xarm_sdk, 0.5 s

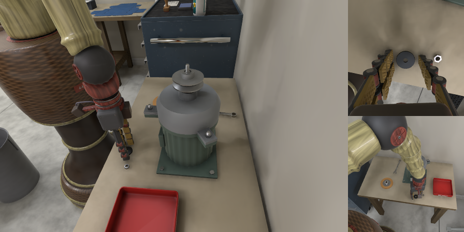R 526 -103 741, 0 0 -100, 68 -74 0, 47. Camera 881 -316 1191, -45 60 -66, 83 55 -6
arm.set_servo_cartesian([525.7, -102.8, 741.2, -180.0, -0.1, 42.6])
arm.set_gripper_position(300)

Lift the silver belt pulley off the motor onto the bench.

arm.set_servo_cartesian([531.1, -98.5, 775.4, -180.4, 0.0, 43.1])
arm.set_gripper_position(555)
